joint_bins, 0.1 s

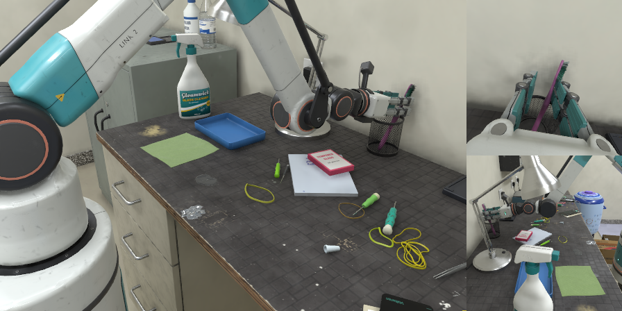R joints 2 54 148 2 13 -2, 920 -35 130, 97 -3 -22, -4 -100 -1, 36. Torso joints 19. Camera -2 -609 494, 51 73 -45, 82 -57 -1

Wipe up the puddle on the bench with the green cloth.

128 128 128 128 128 128 76 128
